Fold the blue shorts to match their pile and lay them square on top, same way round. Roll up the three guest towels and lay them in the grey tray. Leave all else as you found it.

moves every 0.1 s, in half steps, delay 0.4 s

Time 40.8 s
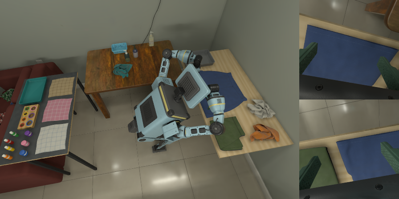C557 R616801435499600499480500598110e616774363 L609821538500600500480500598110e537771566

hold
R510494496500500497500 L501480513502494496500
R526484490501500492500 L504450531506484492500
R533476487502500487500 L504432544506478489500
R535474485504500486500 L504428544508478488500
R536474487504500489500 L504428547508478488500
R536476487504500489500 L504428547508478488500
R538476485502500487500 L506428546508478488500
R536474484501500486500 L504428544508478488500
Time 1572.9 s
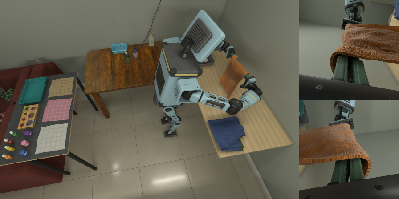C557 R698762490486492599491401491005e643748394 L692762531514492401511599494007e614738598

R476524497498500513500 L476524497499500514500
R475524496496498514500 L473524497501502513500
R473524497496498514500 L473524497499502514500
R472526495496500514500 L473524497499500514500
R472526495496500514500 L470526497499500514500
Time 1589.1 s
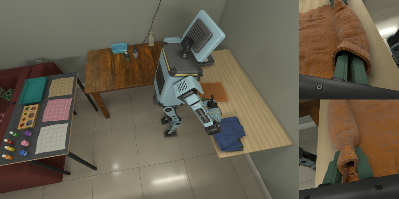C557 R631846479488554583599501514024e611782368 L625842522511551415411543514007e601751610

R500500500500500500491
R500500500500500500491
R500500500500500500491
R500500500500500500493
R501500499499500499493
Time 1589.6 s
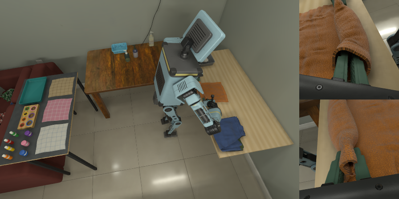C557 R631846479488554583599501514018e611782368 L625842522511551415411543514007e601751610

R501500499499500499493
hold
hold
hold
L500500500500498500507
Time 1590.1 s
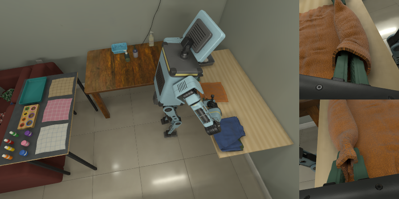C557 R631846479488554583599500514013e611782368 L625842522511551415411543514007e601751610

hold
hold
hold
hold
hold
hold
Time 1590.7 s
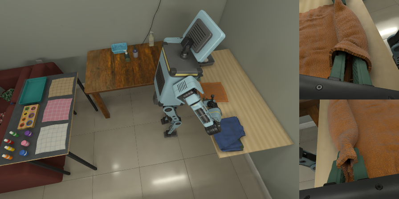C557 R631846479488554583599500514013e611782368 L625842522512551415411543513014e600752610

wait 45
L500498503
L498496507
L498494513
L498494515
L497492518
L497492518500502500497
L497492521501502499496
L497490524502504493500
